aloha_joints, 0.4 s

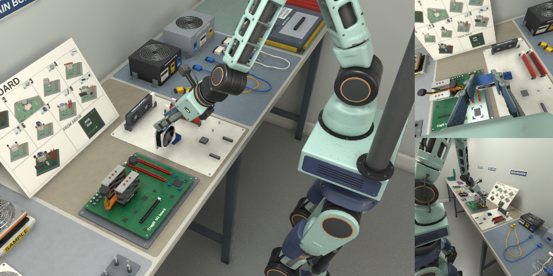R joints -5 23 37 134 75 -39 132, 483 207 175, 67 -2 -74, -2 -100 1, 42. Torso joints 425. Base. Camera -66 1013 1008, 34 -65 -68, -88 -47 2
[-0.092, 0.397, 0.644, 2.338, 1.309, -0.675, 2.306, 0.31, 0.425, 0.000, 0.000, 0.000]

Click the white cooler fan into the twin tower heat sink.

[-0.210, 0.411, 0.697, 2.110, 1.648, -0.770, 2.014, 0.22, 0.425, 0.000, 0.000, 0.000]
